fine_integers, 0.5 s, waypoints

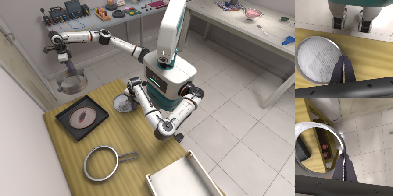R 530 -472 984, 0 0 -100, -37 -93 0, 4. L 316 -12 866, 2 -8 -100, -27 96 -8, 5. Base. Camera 619 492 1708, -40 -48 -78, -78 62 2
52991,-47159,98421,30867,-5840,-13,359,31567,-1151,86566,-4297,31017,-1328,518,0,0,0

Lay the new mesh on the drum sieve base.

52999,-47112,98498,30910,-5848,6,0,33974,758,94744,-6382,30034,-3815,2,5,9,3
